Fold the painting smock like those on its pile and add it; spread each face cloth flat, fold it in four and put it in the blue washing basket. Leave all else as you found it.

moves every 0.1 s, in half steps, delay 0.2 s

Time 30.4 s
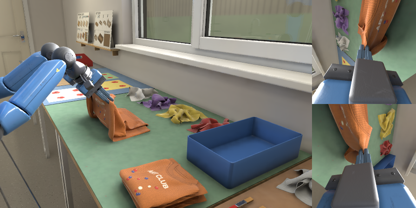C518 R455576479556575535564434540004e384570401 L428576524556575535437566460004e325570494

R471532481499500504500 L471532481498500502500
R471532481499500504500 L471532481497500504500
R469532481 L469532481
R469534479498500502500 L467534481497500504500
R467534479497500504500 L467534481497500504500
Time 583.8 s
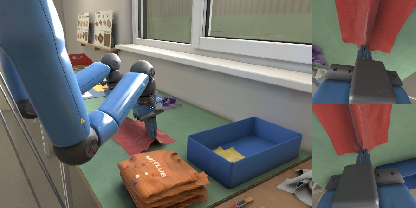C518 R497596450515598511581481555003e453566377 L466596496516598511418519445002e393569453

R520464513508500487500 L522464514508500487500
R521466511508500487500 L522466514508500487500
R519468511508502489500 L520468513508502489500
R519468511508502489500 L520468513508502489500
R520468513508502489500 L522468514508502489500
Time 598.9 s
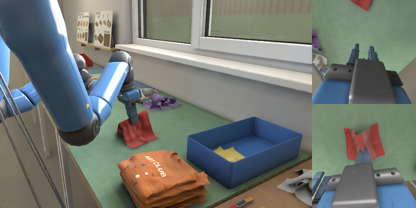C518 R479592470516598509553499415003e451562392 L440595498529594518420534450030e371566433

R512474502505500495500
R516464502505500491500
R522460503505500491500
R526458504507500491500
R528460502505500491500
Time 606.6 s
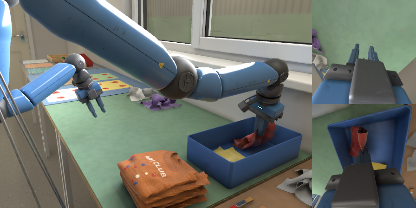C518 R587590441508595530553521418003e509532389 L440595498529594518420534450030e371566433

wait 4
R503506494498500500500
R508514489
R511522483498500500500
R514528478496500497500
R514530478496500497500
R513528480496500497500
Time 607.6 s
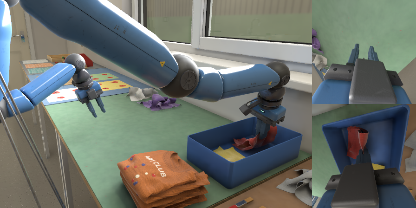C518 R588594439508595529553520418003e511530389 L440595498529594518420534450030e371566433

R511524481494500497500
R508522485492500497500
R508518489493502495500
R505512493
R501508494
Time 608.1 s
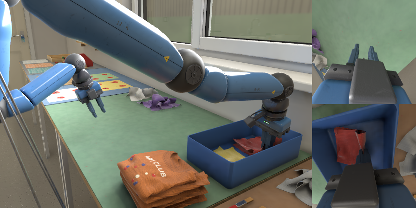C518 R591601433511596524554515417003e513527388 L440595498529594518420534450030e371566433

R500500498498500500500
R500500500
hold
hold
R500498498500500500510
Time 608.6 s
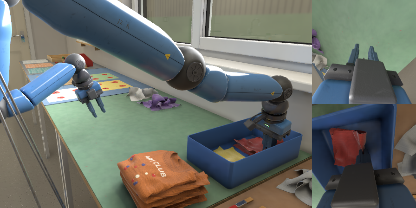C518 R592603432512597521553512416003e514526389 L440595498529594518420534450030e371566433

R501498496500500500513
R503498496500500498500
R503496496500500498521
R503496496
R503494496
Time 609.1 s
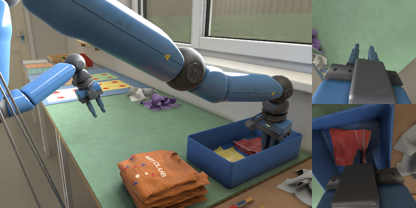C518 R592603432513597522554511416016e514526388 L440595498529594518420534450030e371566433

R501490496498502498500
R501486496
R501480496498500500500
R501474496
R498474498
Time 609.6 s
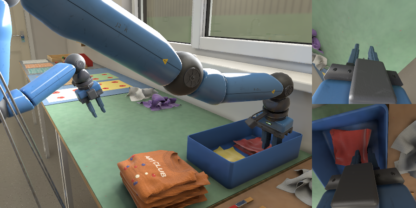C518 R593601431514597521553510416024e512529387 L440595498529594518420534450030e371566433

R498474498498500498500
R496472499
R492472501498500500500
R486472500496500499500
R484472500
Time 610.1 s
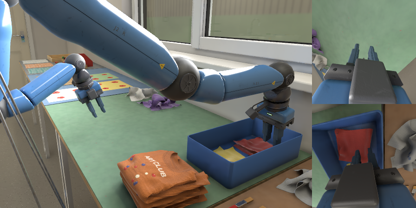C518 R592593430515597519553508416024e510532387 L440595498529594518420534450030e371566433

R480474501496502497500
R478476501
R476482500496500499500
R474488498496500499494
R468496497
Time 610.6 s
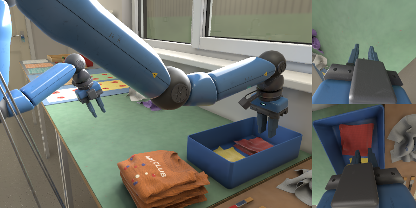C518 R587586430517597516553505415024e506537387 L440595498529594518420534450030e371566433

R464500497496500501488
R456502495493500503500
R450500494493500505496
R450502494495500505500
R454502495495500505494
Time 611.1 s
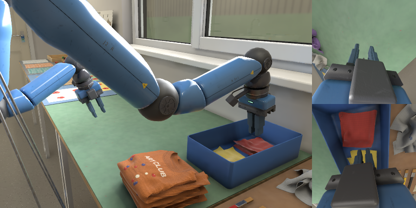C518 R577585429516598512553502415007e499544386 L440595498529594518420534450030e371566433

R466502497495500505500
R478500499495500503500
R488502498
hold
hold
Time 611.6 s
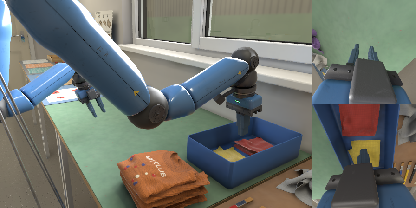C518 R567585428513599508552500415000e493548386 L440595498529594518420534450030e371566433

R500498500
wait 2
R496504501500500502500
R491512503499502504500
R485520504497504504500
R479526505497504504500
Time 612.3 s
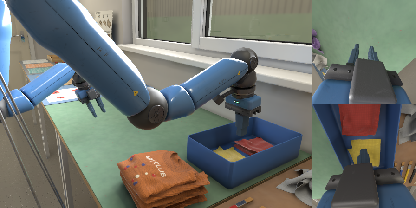C518 R567586428511599507552500415000e493549386 L440595498529594518420534450030e371566433

R477530505497506506500
R477532505497506508500
R479532505497506508500
R483530505497504506500
R488528502497504506500
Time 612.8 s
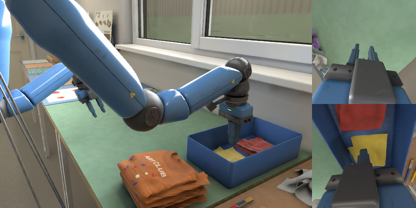C518 R561594430506600504548501412000e491550386 L440595498529594518420534450030e371566433

R490526500497504506500
R492524501497504504500
R494522501497504504500
R496518499
R498512500500502502500
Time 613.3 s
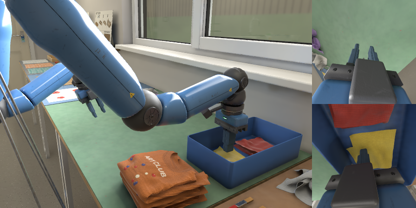C518 R558602430501600501544500410000e490550387 L440595498529594518420534450030e371566433

R498506500
hold
hold
R500502500
R500504500
R500504500
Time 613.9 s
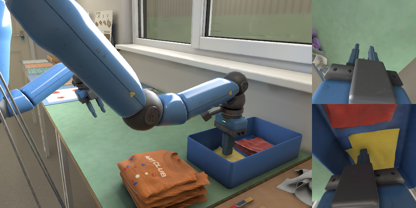C518 R557604431500600501543500410000e490550387 L440595498529594518420534450030e371566433

R500504500
R500506500
R498506500
hold
hold
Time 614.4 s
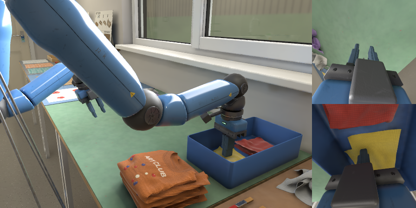C518 R557606431500600500543500410000e490550387 L440595498529594518420534450030e371566433

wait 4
R498502500500498502500
R496502499500496502500
R492500497498494500500
R490502497498494500500
R488502498500492500500
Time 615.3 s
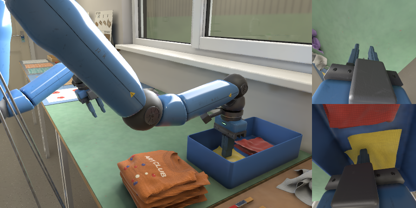C518 R557606431500600500544501410000e490550387 L440595498529594518420534450030e371566433

R488502498500492500500
R490502497500494500500
R494502497500496502500
R496502499
hold
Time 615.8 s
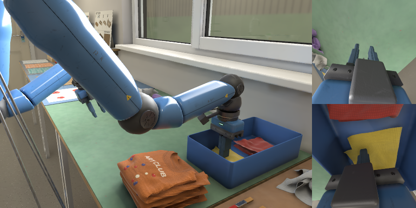C518 R555606430500600500550500414000e487552386 L440595498529594518420534450030e371566433

hold
hold
hold
hold
hold
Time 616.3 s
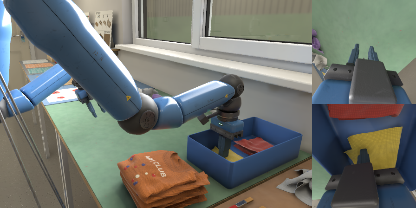C518 R554606430500600500551500414000e488552386 L440595498529594518420534450030e371566433

R500496500
R500490500500500498500
R502486502
R502484502501500496500
R507486507503500494500
R512492512505500495500
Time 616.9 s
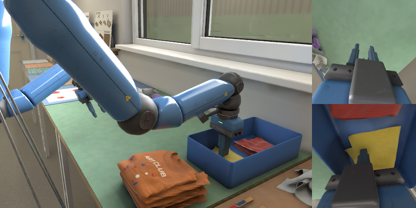C518 R554604430501600500551500414000e487552386 L440595498529594518420534450030e371566433

R518496517505502493500
R523498520505504491500
R525496524505502491500
R523496524505502491500
R519498519505502493500
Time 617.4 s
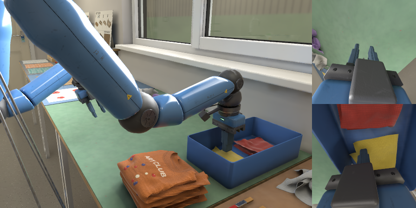C518 R559602434508600504549500413000e488551387 L440595498529594518420534450030e371566433

R516498515505502493500
R511502510
R505506505
R503510505502500498500
R502514502
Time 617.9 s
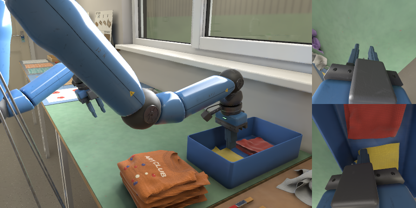C518 R563602438513599508548500412000e489550389 L440595498529594518420534450030e371566433

R500512500500500498500
R500506502
R500504502
hold
hold
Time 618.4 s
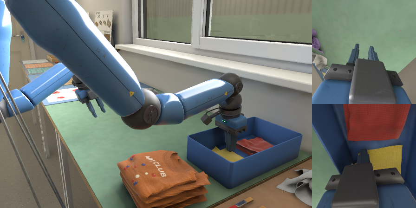C518 R564605439515599509548500412000e489550389 L440595498529594518420534450030e371566433

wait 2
R500500500502500500500
R500502500
R500504500504500503500
R500504500504500503500
R500504500504500503500
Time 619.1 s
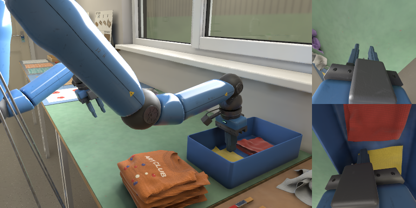C518 R564606439514598510548502412000e489550389 L440595498529594518420534450030e371566433

hold
hold
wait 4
R494502499500498500500
R490502498500496500500
R488502500500494500500
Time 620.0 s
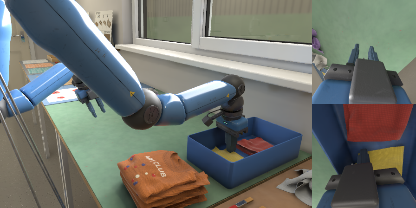C518 R564606439513598512548504413000e490550388 L440595498529594518420534450030e371566433

R488502500500494500500
R488502500500494500500
R488502500500494500500
R488502500500494500500
R488502500
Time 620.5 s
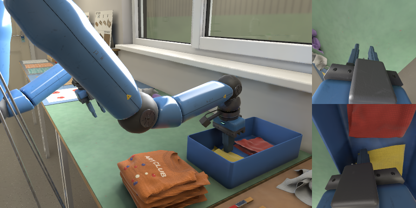C518 R561606439513598513553504415000e487552387 L440595498529594518420534450030e371566433

R492502499500498502500
R496502499
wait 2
R498498500
R498492500
R500486500498498500500
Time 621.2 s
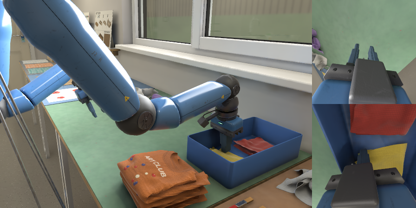C518 R559606439512598513555504417000e486553387 L440595498529594518420534450030e371566433

R500480498496498501500
R500478498494500501500
R501480496496500501510
R500484488495500503508
R501488478495498503511
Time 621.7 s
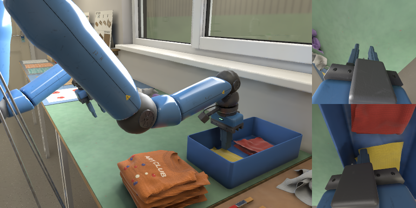C518 R559602439511599510556502417000e487552388 L440595498529594518420534450030e371566433

R506490462495498503500
R506490448495498505509
R507488440495498505500
R508490436495498505506
R507492440495498505500
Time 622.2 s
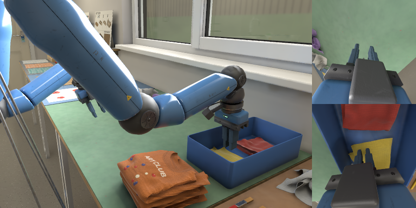C518 R560598431508600506557501418017e488552385 L440595498529594518420534450030e371566433

R504494446495498505506
R504496458
R504498474498498502500
R502498488
hold
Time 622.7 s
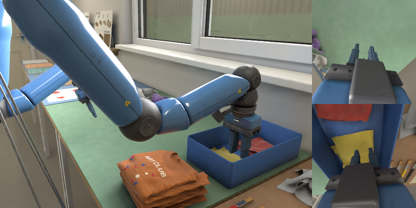C518 R562597416504600503558500419029e489553380 L440595498529594518420534450030e371566433

hold
hold
R498500498
R501504494
R501508492498502502500
R501508494
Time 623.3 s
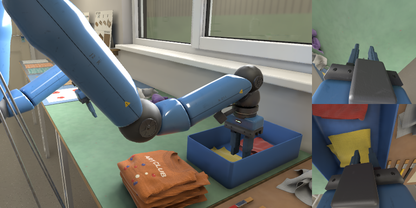C518 R562597414503600502559500419029e489553379 L440595498529594518420534450030e371566433

R501508494498500500500
R501510492498500500500
R501510492
R501508492498500500500
R501508494
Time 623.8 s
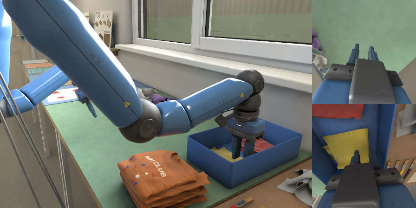C518 R562599412502600500558499419029e489553379 L440595498529594518420534450030e371566433

R501508494498500502500
R501510496
R500510498
R500510498
R501510496
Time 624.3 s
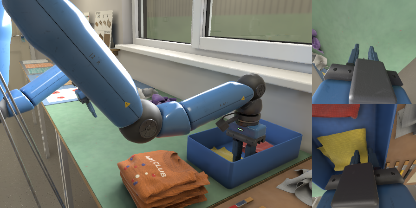C518 R563602410502600499558498419029e489553378 L440595498529594518420534450030e371566433

R500510498
R498508498
R498506500498500502500
R500502500
hold
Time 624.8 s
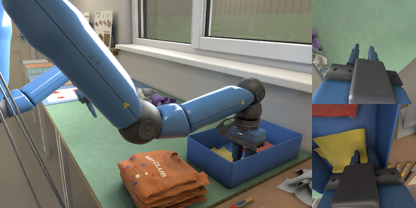C518 R563605410501600498558498419029e489554378 L440595498529594518420534450030e371566433

hold
R500500500
R500502500
hold
R500502500
R500502500
R498502500
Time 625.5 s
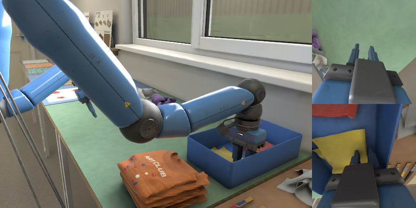C518 R563605410501600498558498419029e490553378 L440595498529594518420534450030e371566433

R498502500500500500494
hold
hold
hold
R502500500500500498494
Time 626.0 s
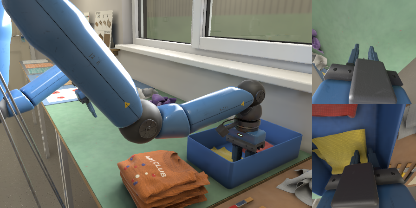C518 R563606410501600498558498419029e489553378 L440595498529594518420534450030e371566433

R500502500
hold
R500502500
R500502500500500502494
R500502498
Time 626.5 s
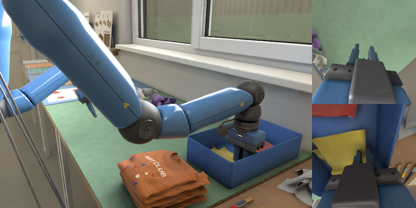C518 R563606410502600498558497419017e489554378 L440595498529594518420534450030e371566433

R500504498
R500504500
R500504500500500500497
R500504500500500500504
hold
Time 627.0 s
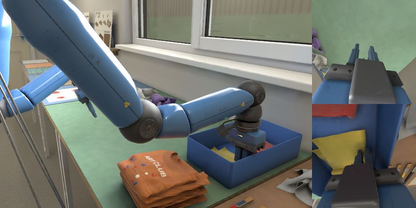C518 R563606410501600498558498419011e490553378 L440595498529594518420534450030e371566433

R498506502500500500490
hold
R498504502
hold
hold
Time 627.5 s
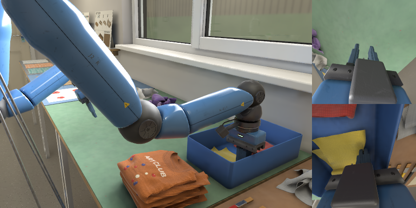C518 R563606409502600497558497419002e489554378 L440595498529594518420534450030e371566433

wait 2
R498496502502500500500
R497490504504500501500
R497480504504502499500
R497470506504502499500
R495466505506500499500
R495466507507500497500
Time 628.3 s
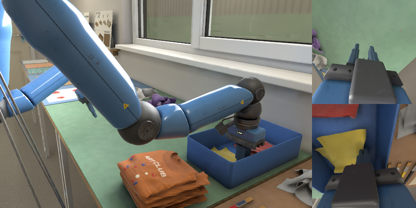C518 R562603410502600500557499418002e489554378 L440595498529594518420534450030e371566433

R495468507505502495500
R495468507505502495500
R495468509505500493500
R494468511505500491500
R492466513505502491500
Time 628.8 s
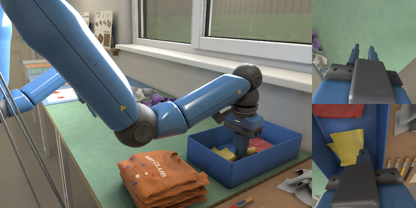C518 R561595412506600505557501418002e487555377 L440595498529594518420534450030e371566433

R492464513505502491500
R494464511505502491500
R494464511505502491500
R494460513507502491500
R492456515507502491500
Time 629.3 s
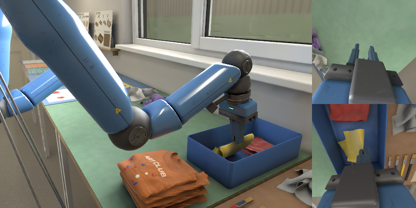C518 R559584416516598510555500417002e484557377 L440595498529594518420534450030e371566433

R491454517508502489500
R491452517508502489500
R494452515508502489500
R494456513508502489500
R497468510505502493500
